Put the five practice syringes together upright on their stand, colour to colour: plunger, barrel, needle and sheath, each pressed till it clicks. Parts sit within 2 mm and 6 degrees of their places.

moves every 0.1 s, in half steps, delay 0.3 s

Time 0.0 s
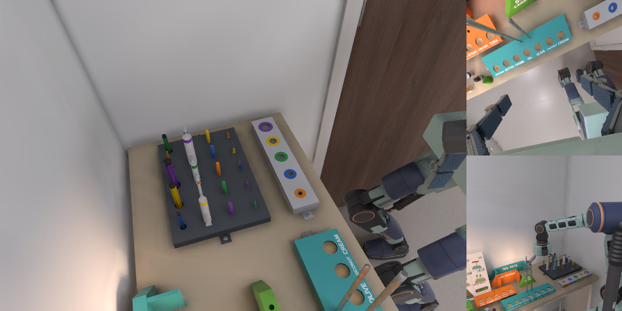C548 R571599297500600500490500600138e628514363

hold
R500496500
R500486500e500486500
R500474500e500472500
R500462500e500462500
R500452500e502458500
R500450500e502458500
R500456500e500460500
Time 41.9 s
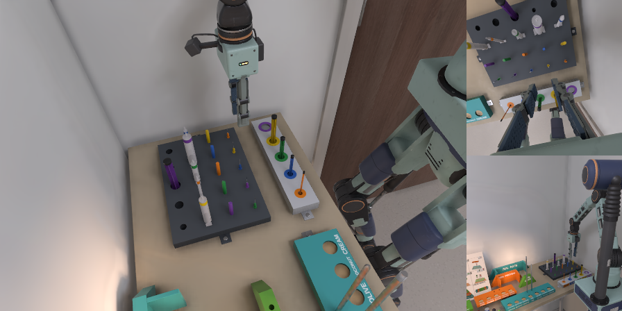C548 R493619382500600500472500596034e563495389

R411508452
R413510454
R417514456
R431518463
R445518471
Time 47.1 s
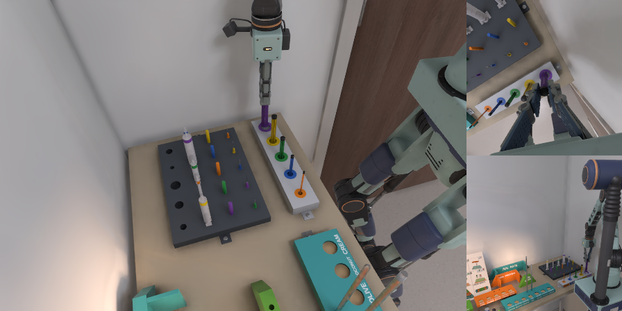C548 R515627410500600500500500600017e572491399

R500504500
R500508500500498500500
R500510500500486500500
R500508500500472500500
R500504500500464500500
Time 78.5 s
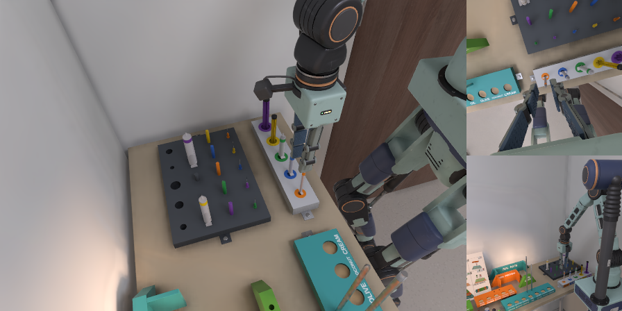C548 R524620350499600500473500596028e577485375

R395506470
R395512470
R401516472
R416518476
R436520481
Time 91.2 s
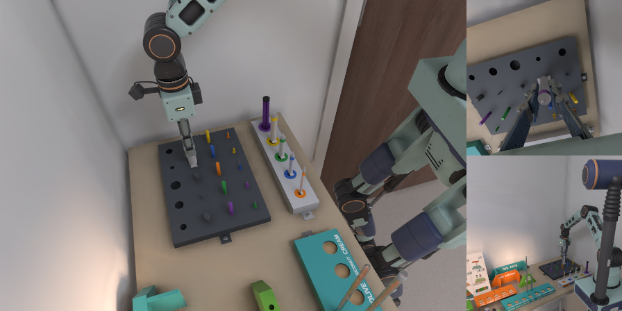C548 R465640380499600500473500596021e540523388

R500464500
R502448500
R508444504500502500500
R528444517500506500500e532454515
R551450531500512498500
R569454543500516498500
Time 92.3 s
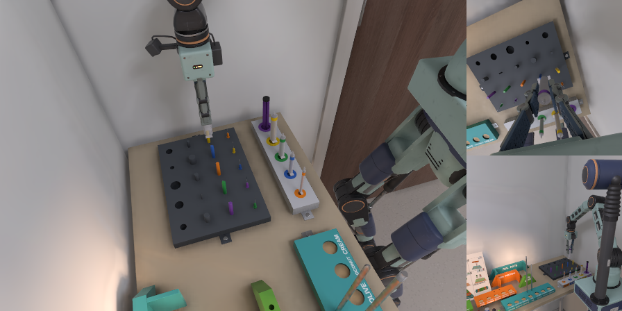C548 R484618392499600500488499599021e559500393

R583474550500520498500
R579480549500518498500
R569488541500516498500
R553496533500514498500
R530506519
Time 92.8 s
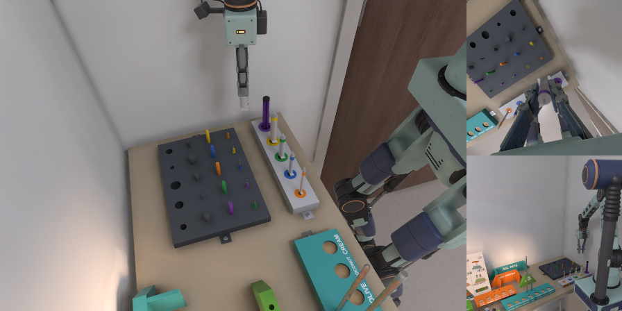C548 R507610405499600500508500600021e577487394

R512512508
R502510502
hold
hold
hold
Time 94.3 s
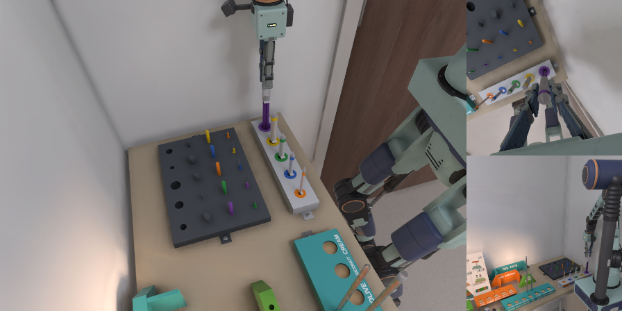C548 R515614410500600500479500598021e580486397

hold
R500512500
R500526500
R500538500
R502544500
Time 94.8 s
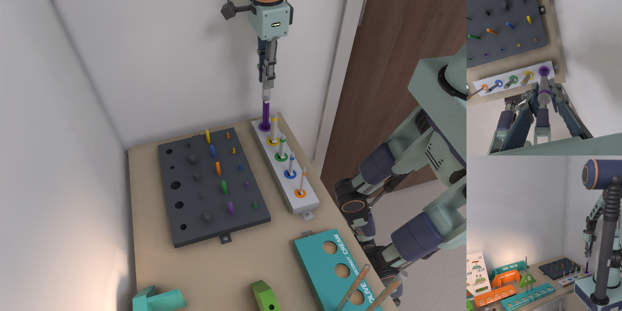C548 R515615410500600500473500596021e580486398

R502550498500500502500
R500552498
R500550500
R500552500
R500554500
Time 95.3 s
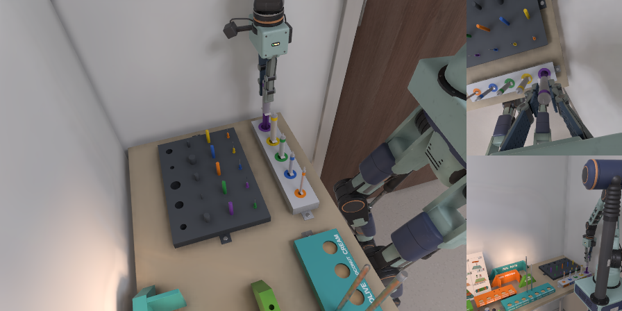C548 R515627410499600501473499596021e573491400

R502546500
R502534500
R502526500e488514512
hold
hold
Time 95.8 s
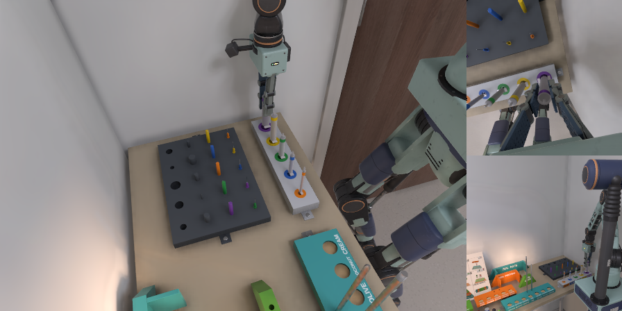C548 R515637410499600501472499596021e567496402

hold
R502510500
R500502500498500498511
hold
R500500500
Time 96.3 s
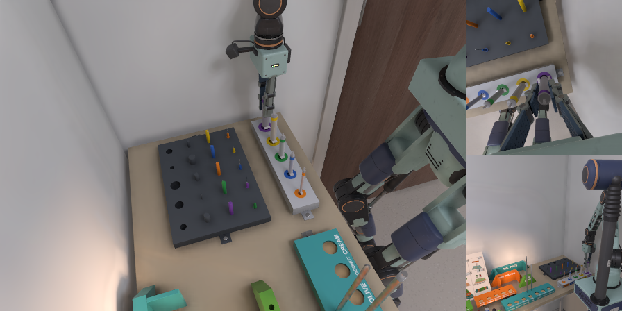C548 R515637410499600500473499596021e567496403

hold
hold
hold
R500482500500500500496
R500462500
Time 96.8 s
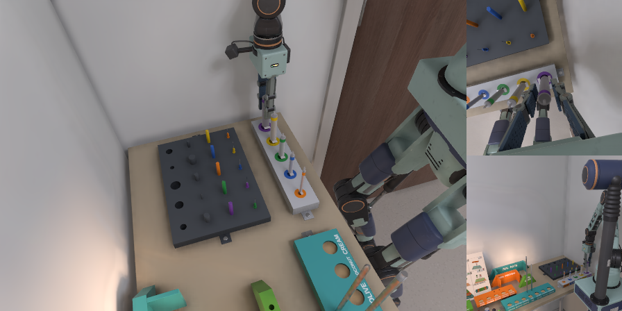C548 R515637410499600500473500596032e567496404

R500440500
R500426500
R498428500
R496444494
R485476472
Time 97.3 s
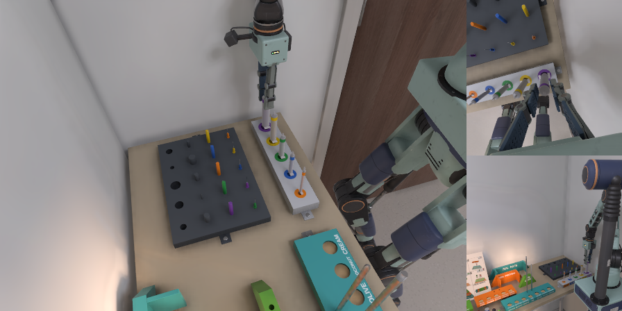C548 R515622410499600500473500596028e575490401

R475504448
R465524431
R461534423502500500500
R459542421
R461548421
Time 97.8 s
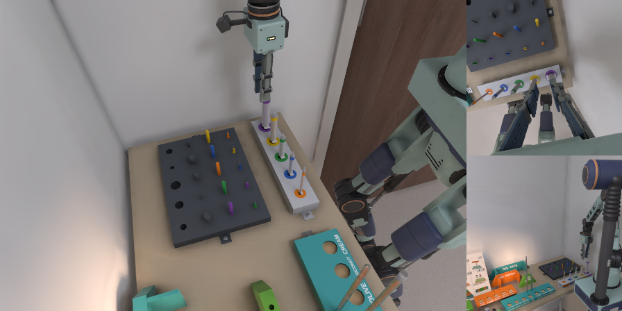C548 R509620398500600500473500596028e574489397

R463550425
R467548431
R473546446
R481540460
R488530478
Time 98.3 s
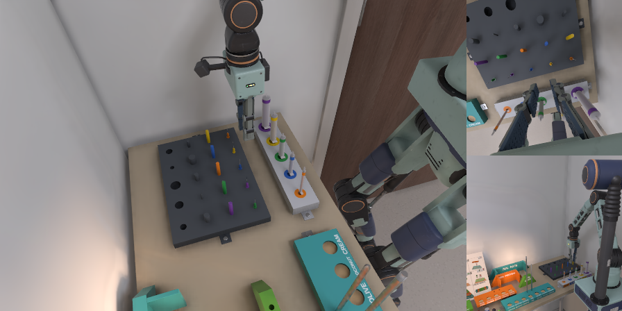C548 R499633378500600501473499596028e559498388

R494518490
R498510496
hold
hold
hold
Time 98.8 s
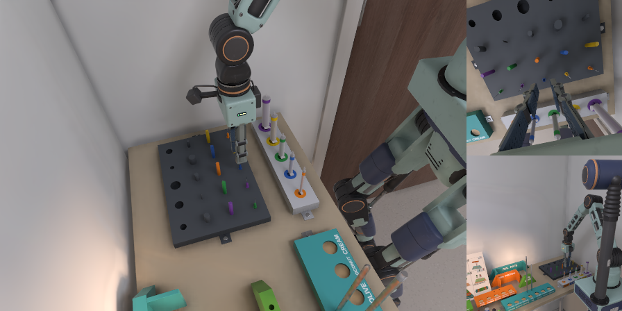C548 R496640373499600501473499596028e553503385

R500518502
R502536502
R500548500
R500546500500500500490
R500532500
R500516500
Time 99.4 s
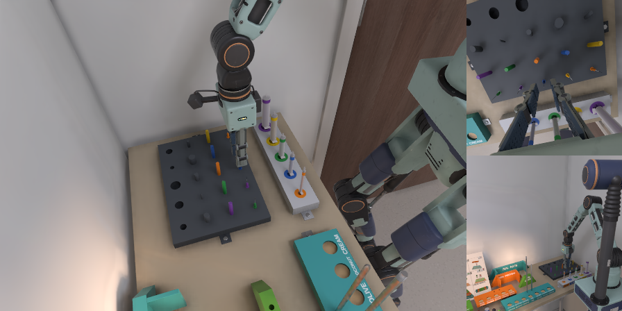C548 R496646373499600500473499596028e550507385

R502506500
hold
R500500500
R500500500500500500482
hold
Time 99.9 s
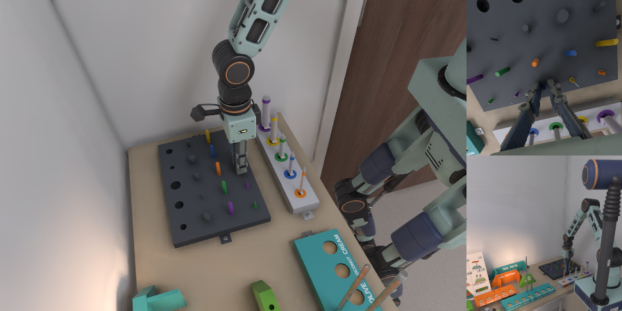C548 R496651374499600500473499596018e548510384

R500500500
hold
hold
hold
hold
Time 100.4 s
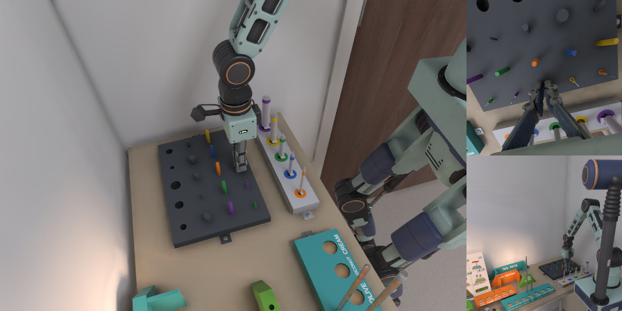C548 R496651374499600500473499596005e547510384

hold
R500482500
R504464498
R522446496
R544438491
R566434487
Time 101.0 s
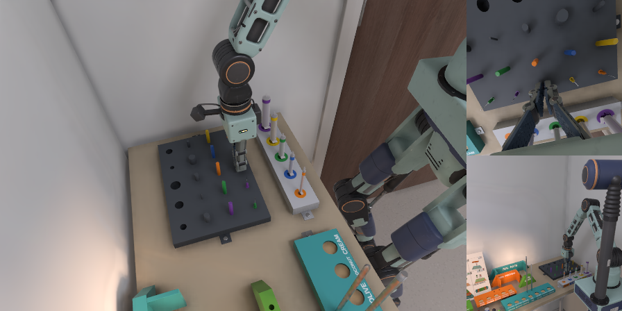C548 R497647373499600500473499596005e550507385

R578440483
R582446483
R580456483
R570470485
R558484487
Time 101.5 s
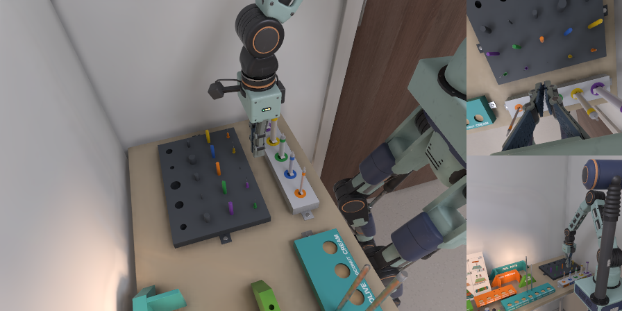C548 R514631370498600501472499596005e567491382

R536500491
R518510496
R506510498
hold
hold
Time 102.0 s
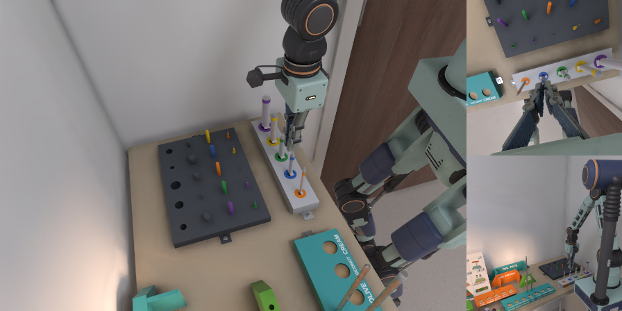C548 R527627367499600500473499596005e576485380

hold
R500504500
R500506500
R500506500
R500504500
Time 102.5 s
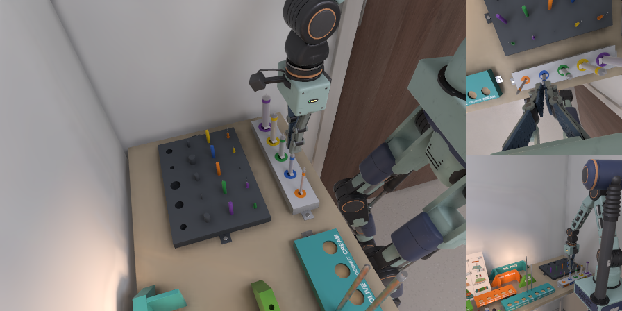C548 R527628366499600500473500596005e576486380

R500506500
R500506500
R500504500
hold
hold
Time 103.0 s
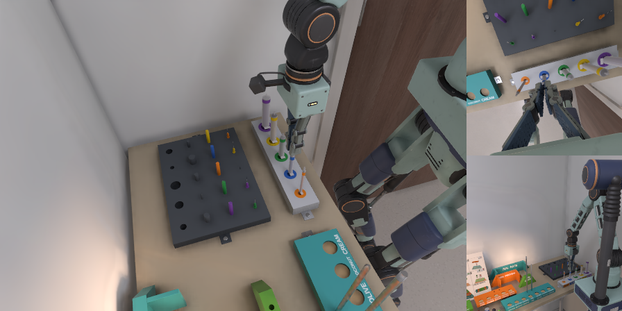C548 R527630366499600500473499596005e574487380

R500506500
R500512500
R500514500
R502514500
hold
hold
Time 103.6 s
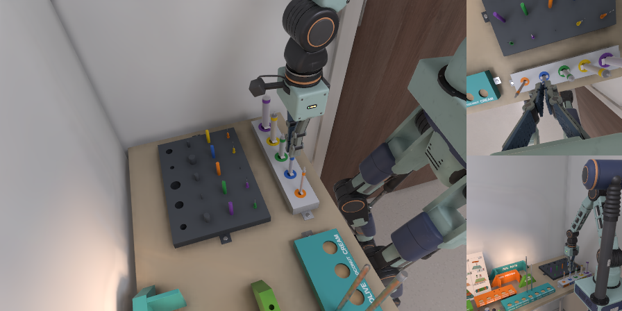C548 R527631366499600500473499596005e573487380

hold
R500508500
R500502500500500500510
hold
R500500500
hold
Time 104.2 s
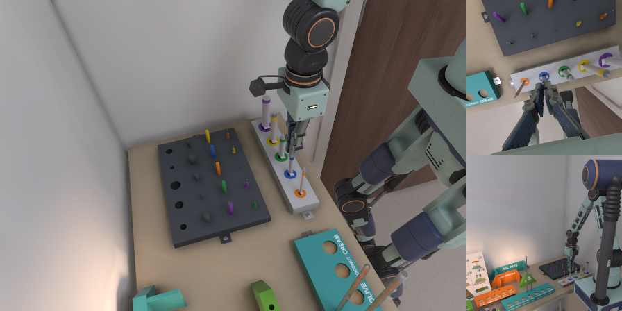C548 R527631366499600500473499596012e573487380

R500498500
hold
hold
R500480500500500500512
R500458500
R500442500
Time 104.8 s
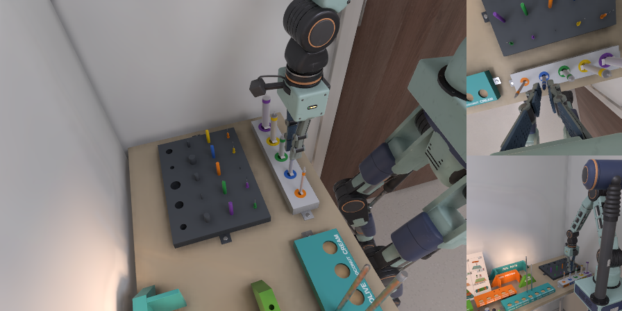C548 R527631366499600500473499596016e573487380

R496440498
R482464482
R463496465e472512499
R447528449500500498500
R437546439
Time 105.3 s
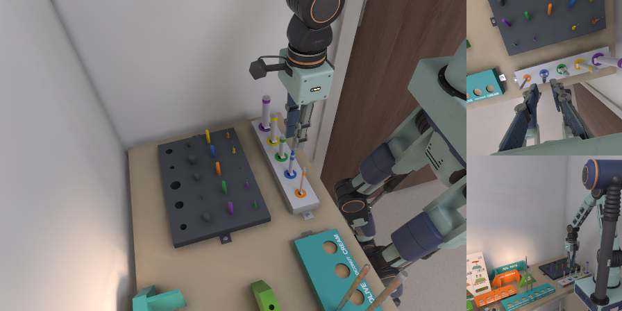C548 R526619366498600500473499596028e583482380

R437558437
R441562441
R451558453
R463550465
R480536480
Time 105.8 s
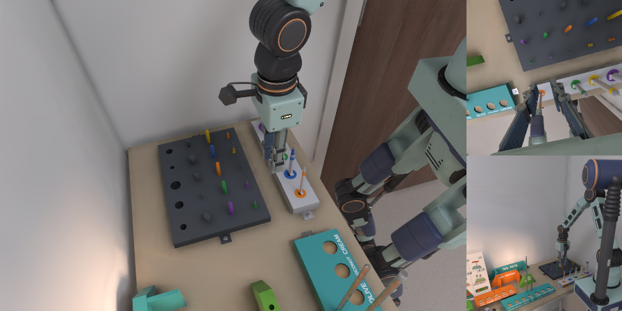C548 R511629351500600500473500596028e562494374

R492524492
R498512496
hold
hold
hold
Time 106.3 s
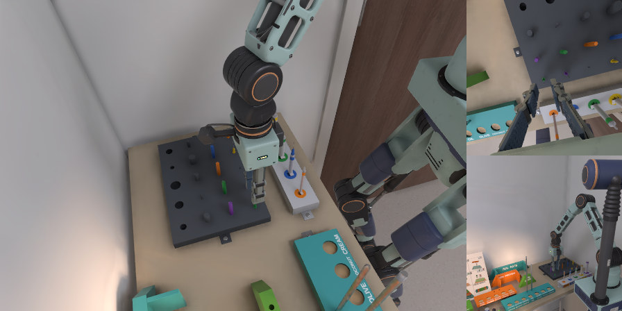C548 R504639344499600500473500596028e555502370

R500520502
R500538502
R500548500
R500546500500500500490
R500534500
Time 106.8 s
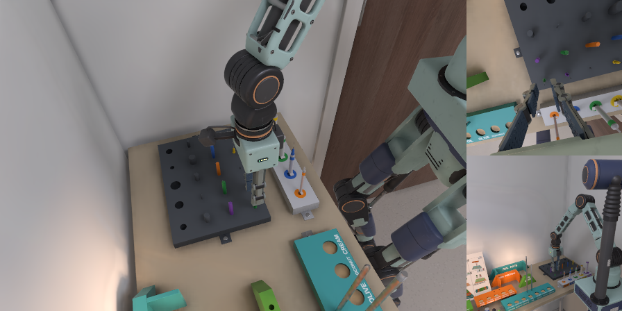C548 R505642344499600500473500596028e552504369

R500516500
R500504500
hold
hold
R500500500500500500482
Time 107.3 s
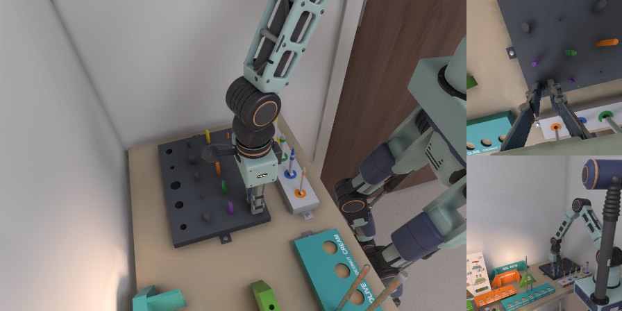C548 R504651344499600500473500596018e549509368

hold
hold
hold
hold
hold
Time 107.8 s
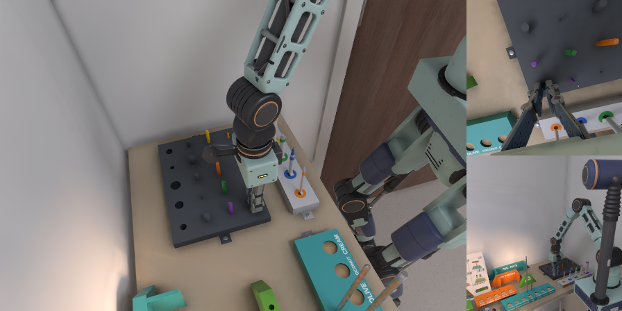C548 R504651344499600500473500596006e549509368

hold
hold
R500484500
R502466502
R510452520
R519446540
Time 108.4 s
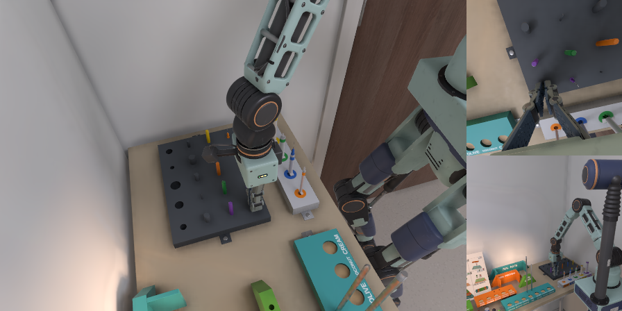C548 R505651344499600500473500596005e549508368

R527444558
R535446569
R539452575
R539456579
R539462579
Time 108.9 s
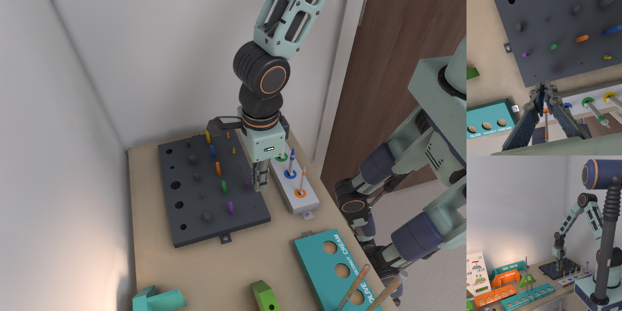C548 R510635356499600500473500596005e561496377

R537470573
R531480563
R525492550
R515504532
R508510516
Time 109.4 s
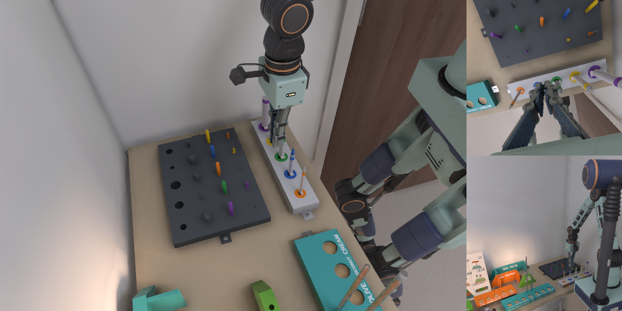C548 R521626376499600500473500596005e575487386

R502508506
hold
hold
hold
R500504500
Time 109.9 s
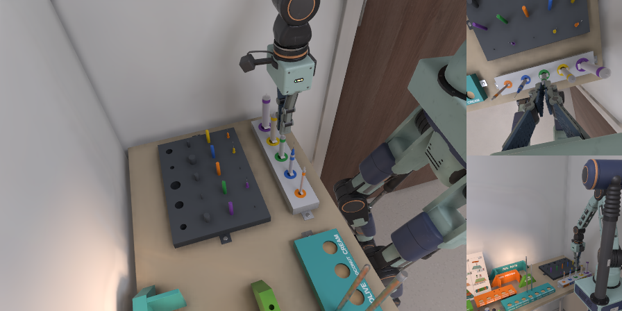C548 R523627381499600500472500596005e575487388

R500506500
R500506500
R500504500
R500506500
R500506500
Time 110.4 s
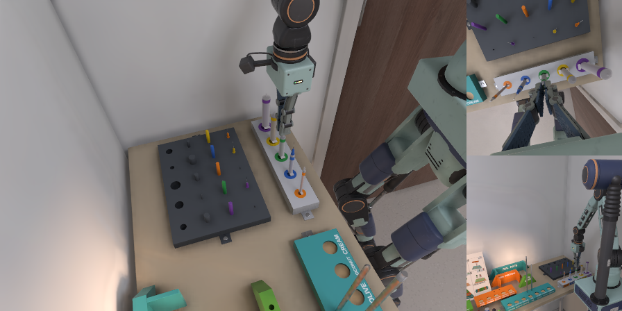C548 R523628381499600500473500596005e575487388

R500504498
hold
R500500500
hold
hold
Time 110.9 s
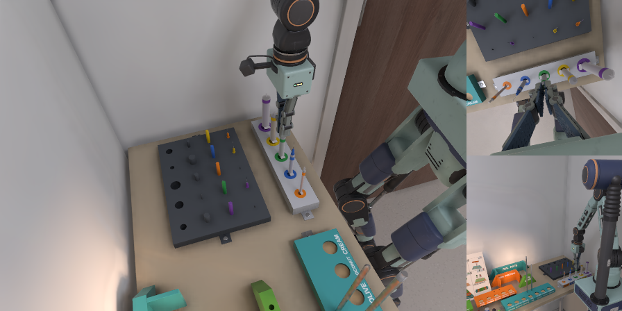C548 R523629381499600500473500596005e574488388

R500506500
R500512500
R500514500
R502514500
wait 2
R502508500
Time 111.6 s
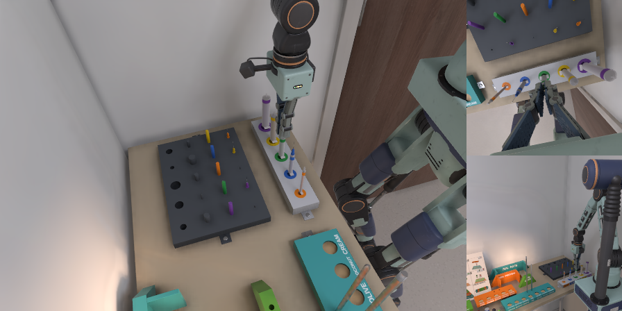C548 R523631381499600500473499596005e573488388

R502502500500500500510
hold
R500502500
hold
hold
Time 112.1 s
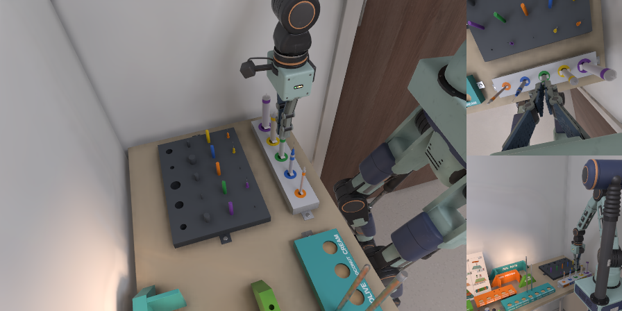C548 R523631381499600500473499596012e573488388

hold
R500480500500500500512
R500462500
R500450502
R492448504
R470460517
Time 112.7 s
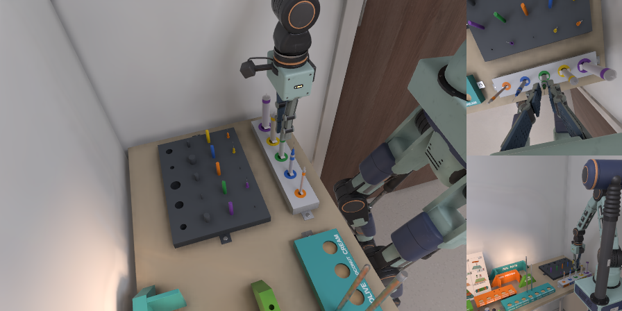C548 R523627381499600500472499596027e576486388

R447478531
R425500545
R415514552
R415528552e435548539
R419538549
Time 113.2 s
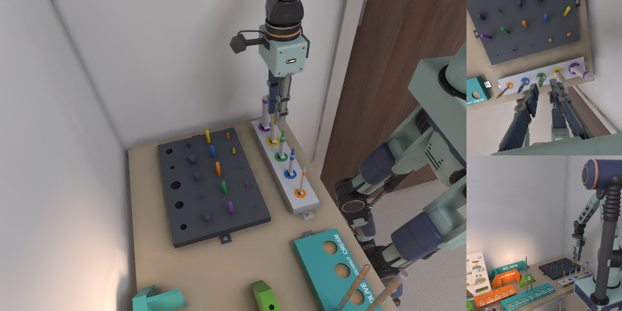C548 R515618386499600500473499596028e576487390

R427552545
R437560539
R456560527
R474554514
R488542506
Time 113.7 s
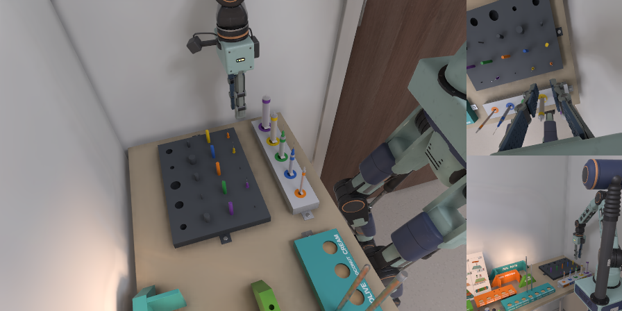C548 R493628399500600500473500596028e558502400

R496526502
R500512498
R500504498500500500500
hold
hold
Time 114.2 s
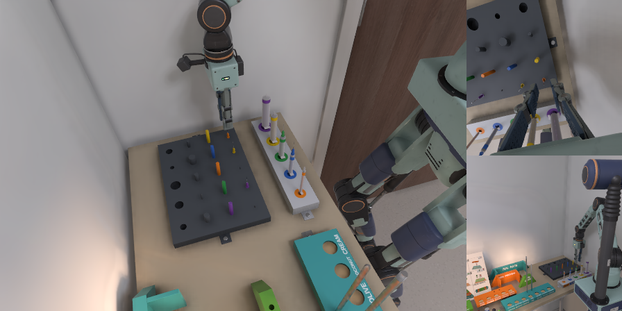C548 R488639403499600500473500596028e552509401

R502518500
R502536500
R500548498
R500546500500500500490
R500532502
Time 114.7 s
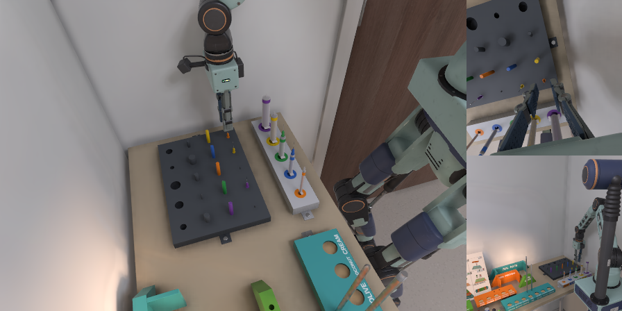C548 R488642403499600500473500596028e551511402

R500516502
hold
R500502498
R500500498500500500482
R500500500
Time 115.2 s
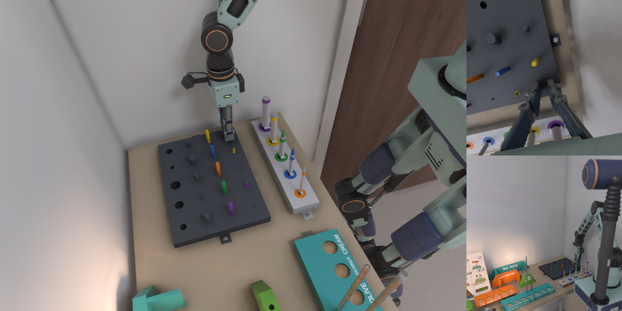C548 R488651403500600500473500596018e547515402

hold
hold
hold
hold
hold
